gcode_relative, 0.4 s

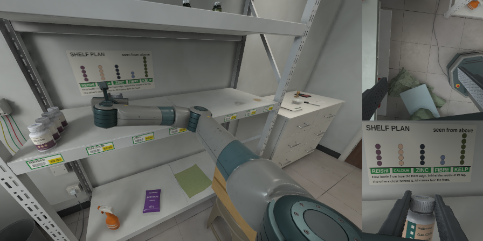R 821 -218 911, 93 -37 -4, -37 -92 -15, 42. L 504 551 1104, 0 0 -100, 0 -100 0, 128. Base. Head -40 28. Camera 125 -58 1108, 68 -57 -46, -64 -77 0

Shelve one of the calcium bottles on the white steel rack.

T1 G91 G1 X46.3 Y51.7 Z-25.2 A-7.4 B-4.1 C-2.3 S31.8
T2 G91 G1 X0.1 Y1.0 Z-0.4
